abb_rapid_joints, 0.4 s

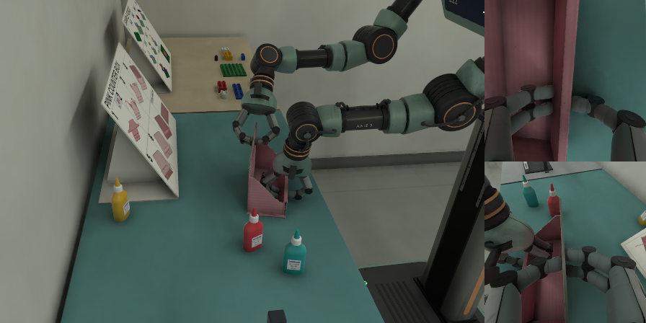R joints 32 -12 58 38 -71 14, 637 35 976, 26 73 -64, 95 -30 4, 0, tips 0 -9 129, 12 5 130, -12 5 130. L joints 26 -12 59 -1 -81 -11, 565 93 853, 7 -18 -98, -96 26 -11, 18, tips 0 14 127, 12 -20 132, -12 -22 130. Torso joints 852. Base. Camera 841 962 1525, -16 -83 -53, -99 17 3
T_ROB_R: MoveAbsJ [31.9,-11.5,58.4,37.7,-71.2,14.4], vmax, fine, tool0;
T_ROB_R: g_MoveTo 0.0;
T_ROB_R: Set_thumb [0.0,-9.5,128.9];
T_ROB_R: Set_index [11.5,5.5,129.9];
T_ROB_R: Set_middle [-11.5,5.2,129.9];
T_ROB_L: MoveAbsJ [26.4,-11.7,59.4,-0.5,-81.4,-10.9], vmax, fine, tool0;
T_ROB_L: g_MoveTo 17.5;
T_ROB_L: Set_thumb [0.0,13.7,126.9];
T_ROB_L: Set_index [11.5,-20.1,132.1];
T_ROB_L: Set_middle [-11.5,-21.7,130.3];
Set_torso [852.3];
Set_base [0.0,0.0,0.0];

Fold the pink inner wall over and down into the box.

T_ROB_R: MoveAbsJ [31.8,-11.4,57.5,37.8,-70.8,13.8], vmax, fine, tool0;
T_ROB_R: Set_thumb [0.0,5.6,119.9];
T_ROB_R: Set_index [11.5,-8.5,120.5];
T_ROB_R: Set_middle [-11.5,-9.8,118.9];
T_ROB_L: MoveAbsJ [24.6,-11.1,62.2,1.5,-81.2,-12.1], vmax, fine, tool0;
T_ROB_L: g_MoveTo 2.5;
T_ROB_L: Set_thumb [0.0,1.0,119.0];
T_ROB_L: Set_index [11.5,-1.3,122.6];
T_ROB_L: Set_middle [-11.5,-10.3,123.7];
Set_base [-0.1,0.0,0.0];
